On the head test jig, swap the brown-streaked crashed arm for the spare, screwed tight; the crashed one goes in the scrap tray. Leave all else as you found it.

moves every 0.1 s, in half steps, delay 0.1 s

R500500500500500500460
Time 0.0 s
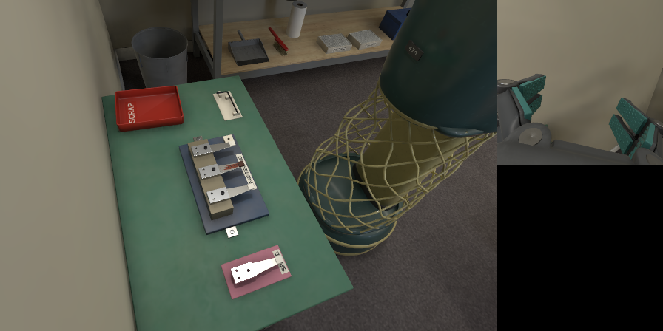C554 R479578447401507514516527595112e532529551

R507504496498500499460
R518508489495500495460
R532518479486500487460
R547532468473498478460
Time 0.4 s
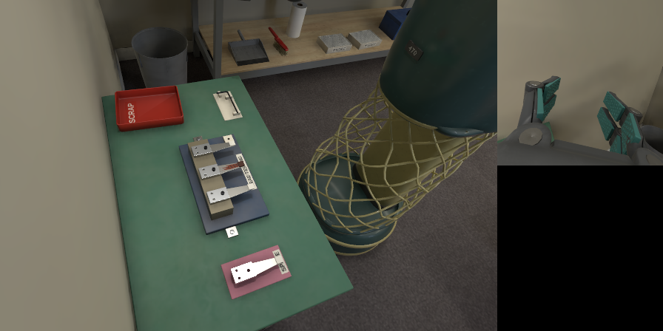C554 R481579446402510514517529594071e531530550

R564550462462500467460
R576562459451502457460
R577570456443506449500
R577576456439512444500
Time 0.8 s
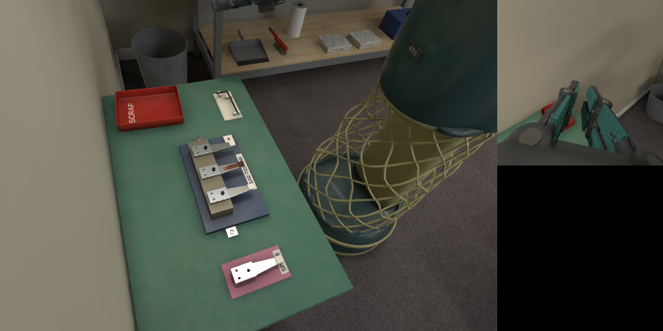C554 R496591437408539507528551581010e527537548

R571582458441516442500
R565588457444518441500
R549576466457516449500
R529554476472510466500
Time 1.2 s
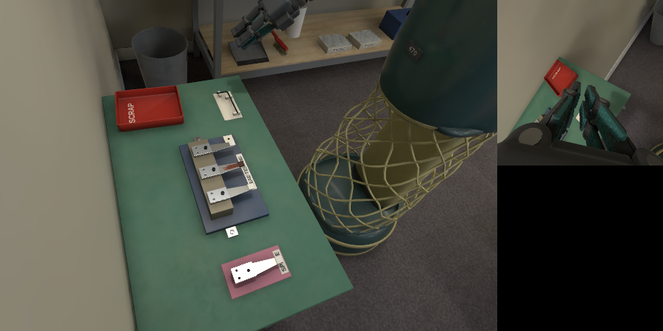C554 R511609429433574493561561551011e524552549

R516540483482508478500
R513538486485506481500
R512538484487506483500e494560510
R508542485487506483500e494592502
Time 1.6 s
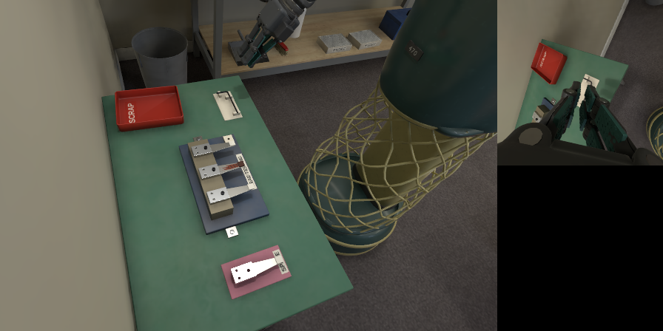C554 R514618425445582486574556539011e523560551

R500554484489506484500e494602502
R492554486492504488500
R491540490e500546500
R494520493498500501500e500526500
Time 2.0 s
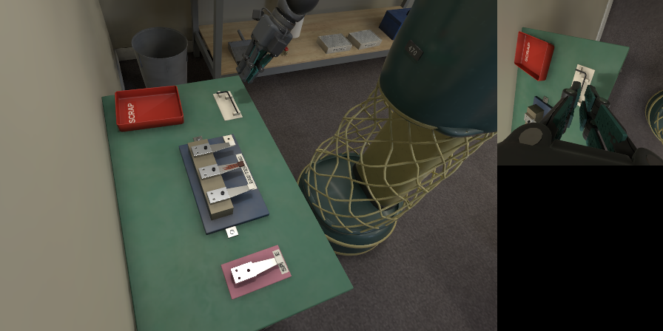C554 R514628422454587482581550532011e522578551

R499508496e500514500
R499500498e500500500
hold
hold
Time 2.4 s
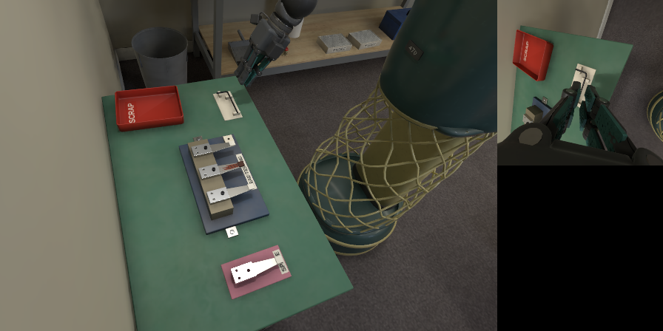C554 R513630421453587482580550532011e522581551

R503498495
R506500492e497516488
R508502490e496526486
R509504487e495522489
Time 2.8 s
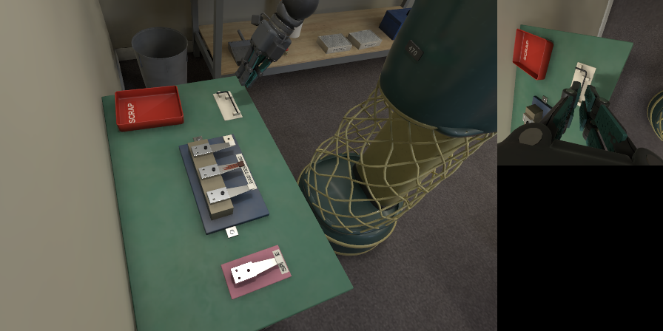C554 R514630420453586482580550532011e522582550

R508502490e496520485
R508504490e496520486
R500514485e496522485
R493526483
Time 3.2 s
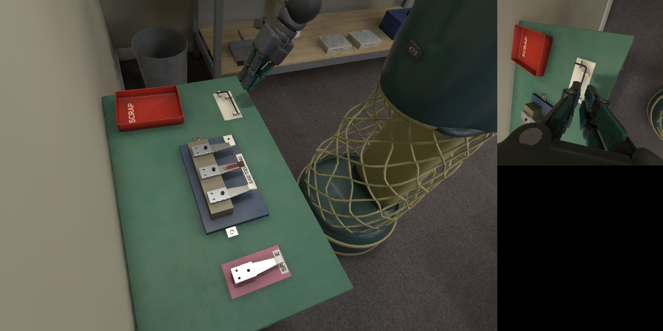C554 R515631418453586482580550532011e521587547

R488534487
R483534492
R481534493
R481536493
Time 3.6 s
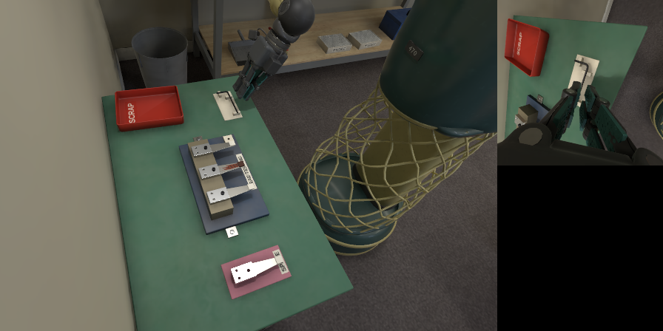C554 R512638415453587482580550532011e520591545

R483534492
R486528494
R489520497
R491514496
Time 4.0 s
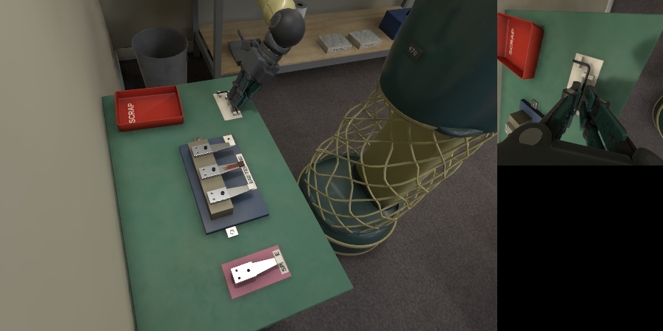C554 R509645414453587482580550532011e520594544

R497508497
hold
hold
R500500500500500500489
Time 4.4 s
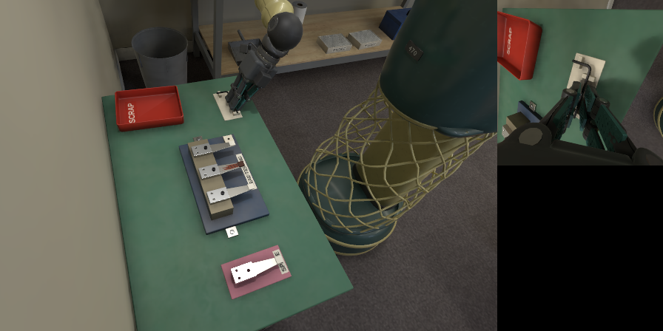C554 R508647413453586482580550532011e520595544

R500500500
hold
hold
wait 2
R500496500
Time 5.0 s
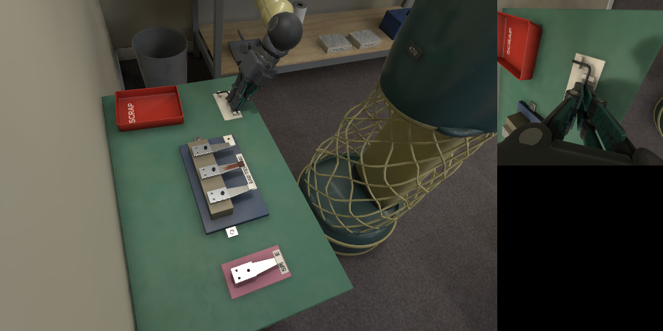C554 R508647414453586482580550532003e520595544

R500490500
R502484499
R501476498502498501500
R498458492515482508500
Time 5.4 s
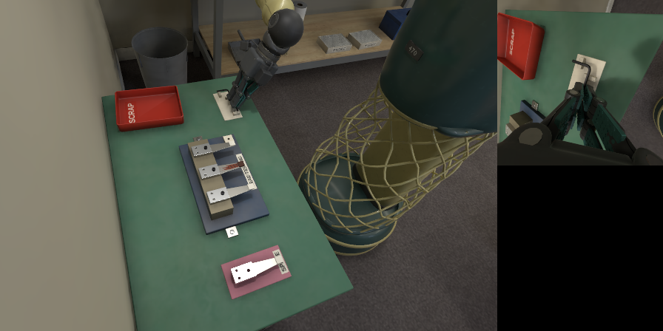C554 R508644414453586482580550532003e520594544

R498442484529462517500e482450465
R497436468548442524500
R495438452560430529500
R492446442567426532500
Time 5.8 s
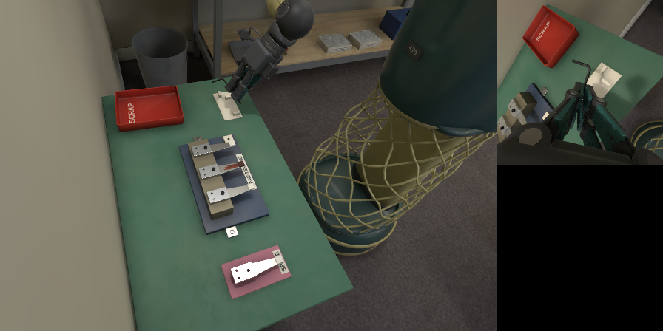C554 R507632409446583487556546569003e516584536

R493456438570428529500
R493466438575430525500
R495472435579430524500
R494476433581432522500e504416385
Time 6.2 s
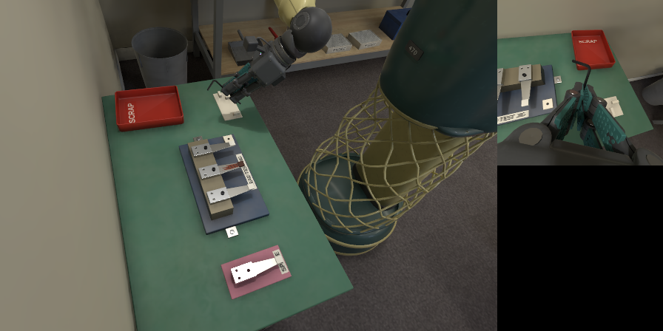C554 R506624395433574498501504600003e512562514

R494480433581436517500
R494486431585440514500
R492488425587442514500
R494494419588446511500
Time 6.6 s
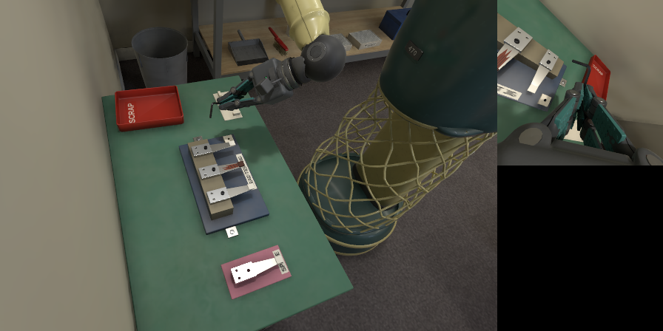C554 R504620380423563508461443573003e514544488

R494502419586452510500
R494512425568462506500
R495520435547474504500
R499524457523488502500
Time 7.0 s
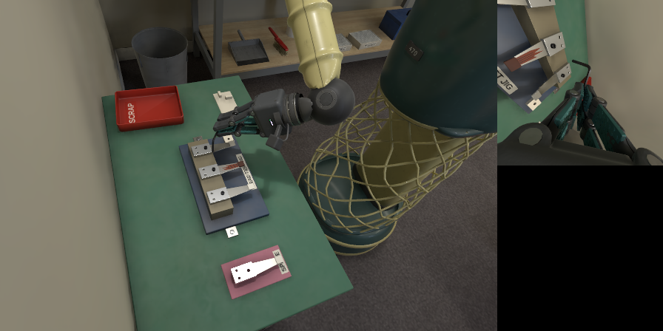C554 R502622364415551515451414516003e523532459

R501524479506496500500
R500516494
hold
hold
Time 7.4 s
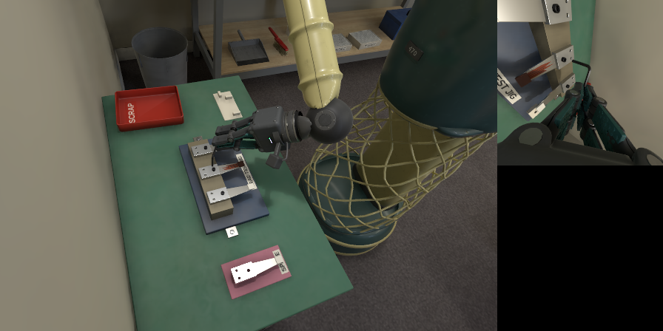C554 R502626359415550515451413508003e526534450

hold
R502504501
R503508503499498498500
R503510503
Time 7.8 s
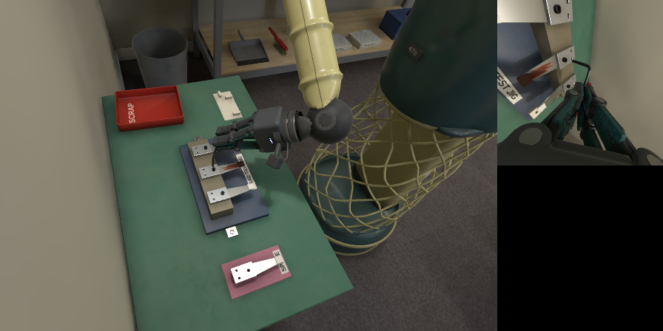C554 R502626359415550515451413509003e525534451

R501510504
R501510502
R500508500
R502506499
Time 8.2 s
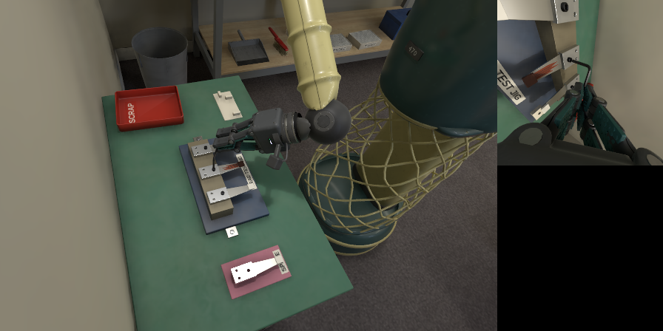C554 R502629360415551514450414508003e525535451

R502504499
R500504500
R500504500
hold
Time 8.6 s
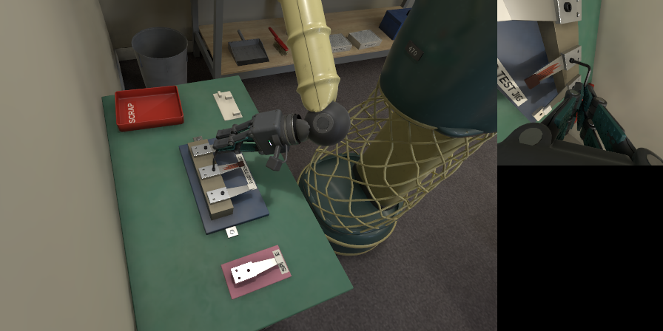C554 R502630360415551514450414508003e525536451

R500504500
hold
hold
hold
R498502501500494500500
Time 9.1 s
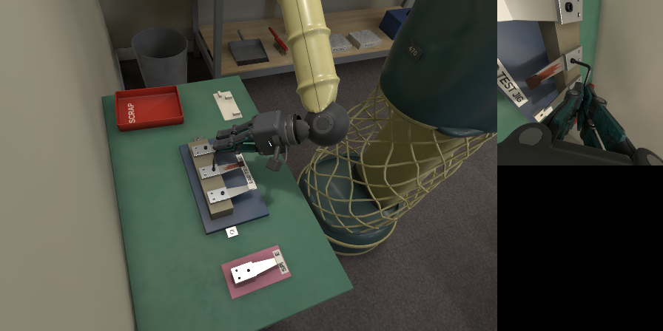C554 R502630360415551514450414509003e525537451

R494502502500486500500
R488502503502476499500
R484500502502468499500
R482500503502464499500
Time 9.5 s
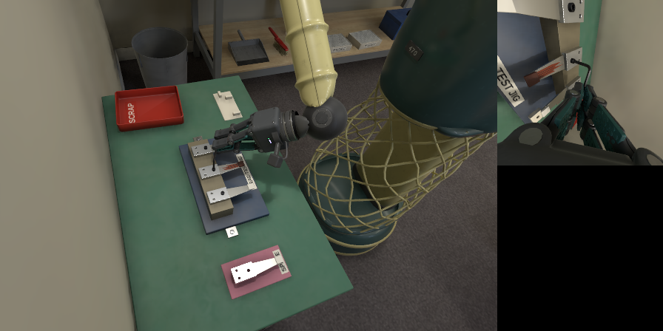C554 R501630360414550505450414504003e524535455

R482502501502462499500
R484502500502464499500
R483502498502464499500
R483502498502464501500
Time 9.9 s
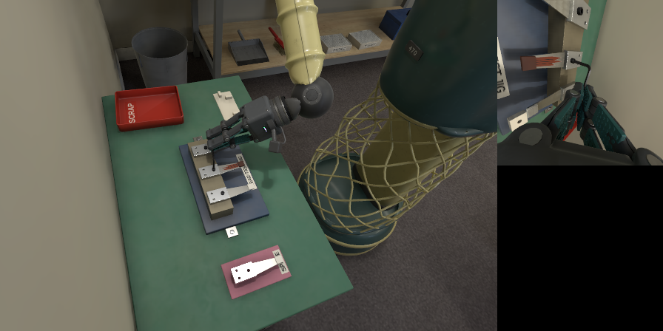C554 R497630361416550480451414490003e521531467

R484502496502464501500
R484502496502464501500
R484502494502464499500
R484504494502464499500
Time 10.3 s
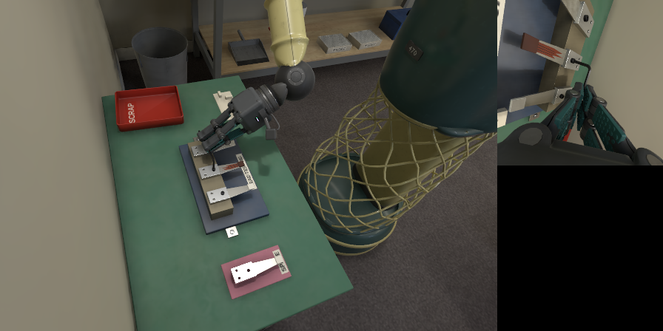C554 R494630360424550458456413477003e519530480

R485504492502464501500
R487502491503464503500
R487504491502466501500
R490504492502472501500
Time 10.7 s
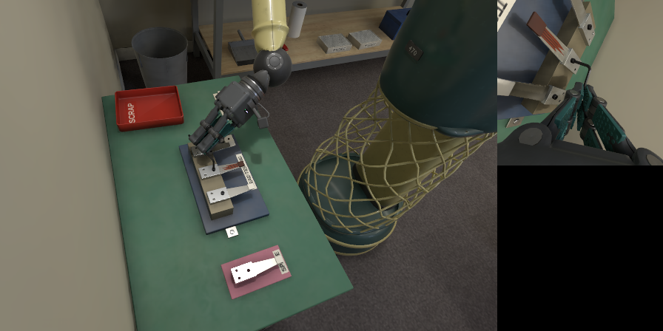C554 R490630358439550438464413466003e518531492

R494504493502478501500
R497504497502486501500
hold
hold
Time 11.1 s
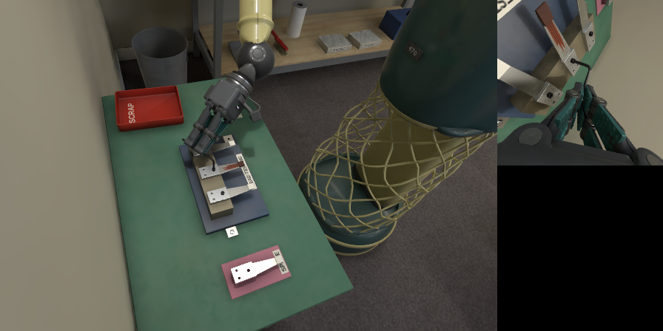C554 R488630357451550429470413460003e517533498

R502504501502506501500
R503504503502510501500
R503500503502508501500
R501496502
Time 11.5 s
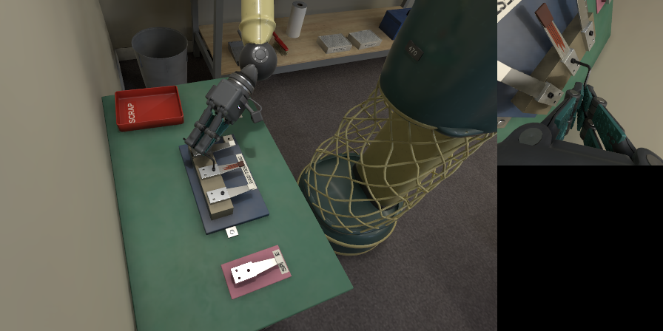C554 R489630357448550431469413461003e517533496

R500492500
R500484500
R500476500
R501472504497502497500
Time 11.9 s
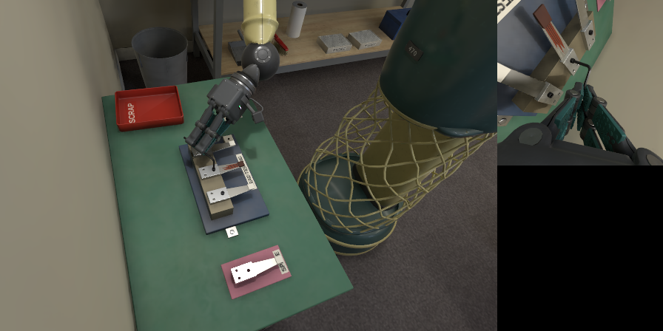C554 R489629357447550432469414460003e518530495

R504470514490514480500
R510466528481530462500
R517470547470546444500
R523482560463558433500
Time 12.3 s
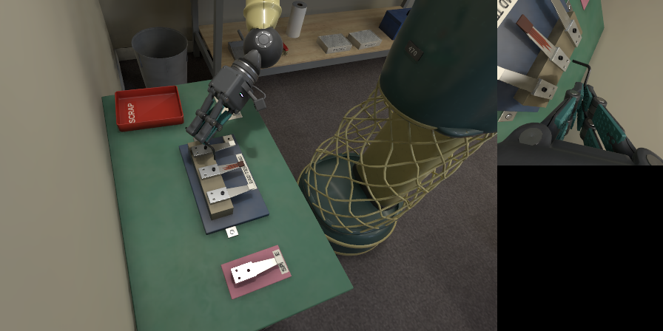C554 R490622361447553434452417471003e520527501

R519494563460564430500
R518498559461568432500
R520502557461572434500
R521506554462576436500
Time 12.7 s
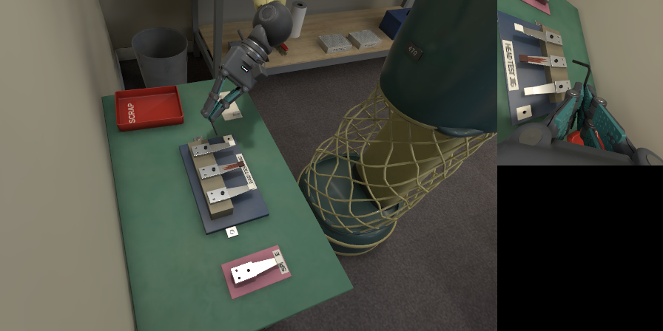C554 R494619374447562442416451524003e519535517

R519510553461578440500
R518512551461580442500
R516514552462582446500
R518516551463584448500
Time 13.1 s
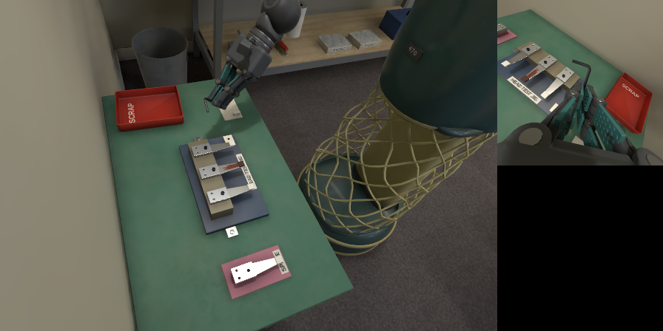C554 R498620384448570452430497571003e517547529

R518518551464588452500
R518522551465590456500e497556528
R519526553464592460500
R517532554465592462500
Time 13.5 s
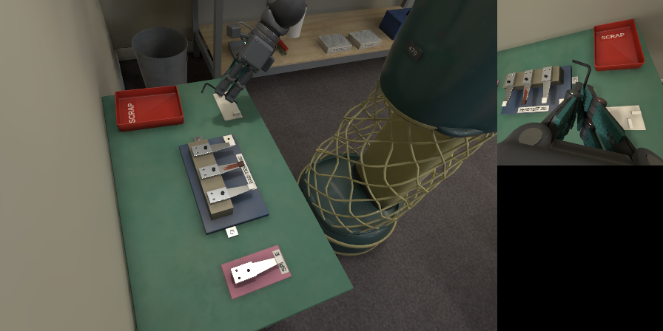C554 R503624397450579465502541591003e517559536

R516540552466592466500
R517546547469588471500
R513542534480562481500
R507534519491536490500
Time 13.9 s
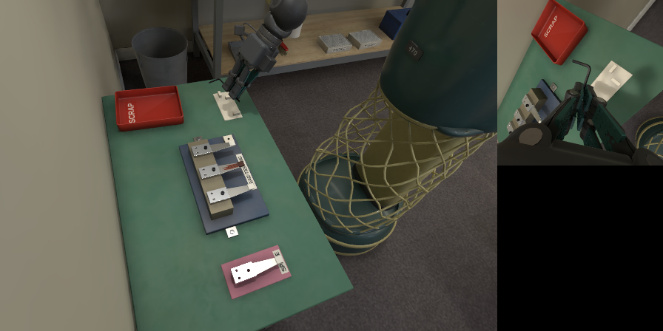C554 R506631408452584476560552560003e518570541

R505528511494522493500e500534500
R505526509495518495500
R503528510495514497500e506586509
R502528508e508582506
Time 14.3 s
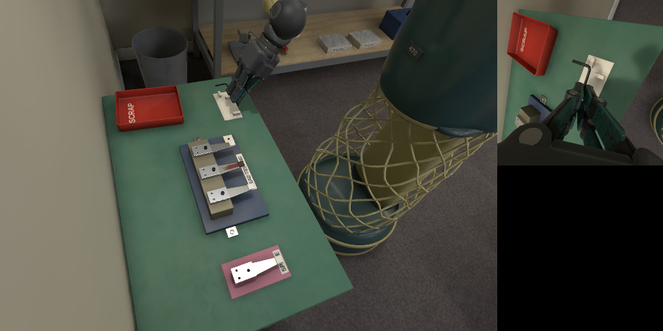C554 R508639412453587482579550535003e518577541

R501526504e505544503
R502510499
hold
hold
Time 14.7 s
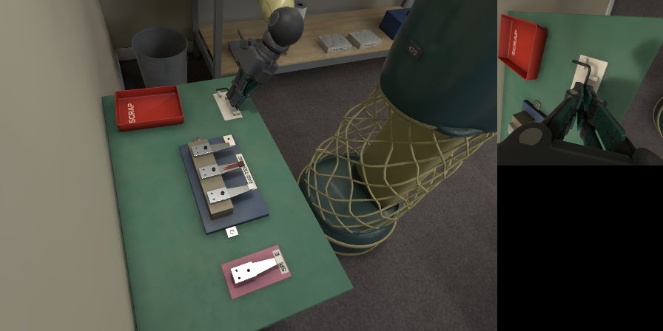C554 R508643413453586482580550532003e519588543

hold
R500504500
R502508499499500502500
R502510499e502514501
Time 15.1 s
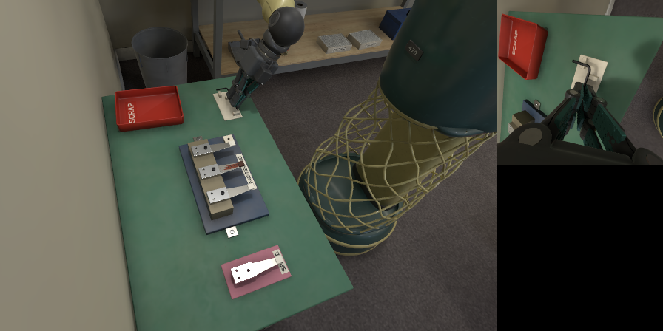C554 R508644413453586482580550532003e519588543

R502510499e502516499
R500510500
R502506499500500500510
R502502499500500500504
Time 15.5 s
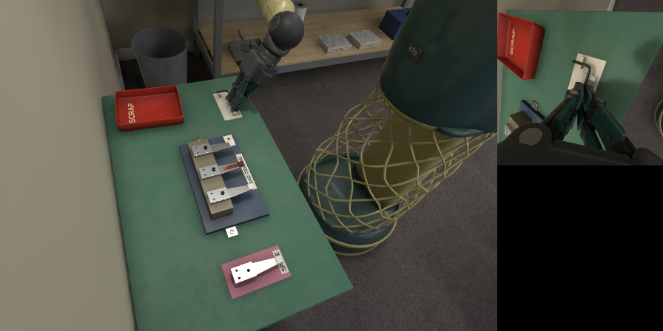C554 R508646413452586482580551532003e519591543

hold
hold
hold
hold
R502496499
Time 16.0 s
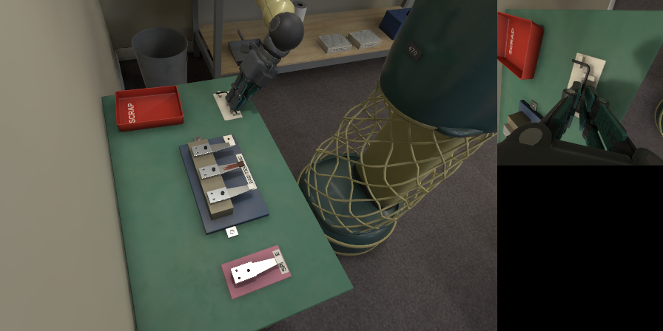C554 R508646413452586482580551532010e519591543

R504490501
R509484502e501498502
R513478503502500499504
R517462495503496497500
